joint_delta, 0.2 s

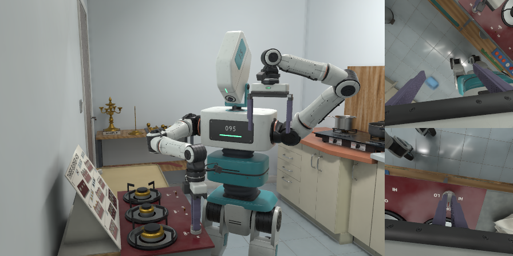R joints 85 4 -84 66 -97 93 -68, 522 11 96, 0 0 -100, 77 64 0, 11. L joints 159 44 -110 107 -36 106 -118, 287 200 416, 0 1 -100, 0 -100 -1, 128. Torso joints 388. Base. Camera 1514 491 638, -88 -44 -18, -44 90 -1

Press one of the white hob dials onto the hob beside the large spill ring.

R501500502499503502499519 L501501500502500500501500 B500500500
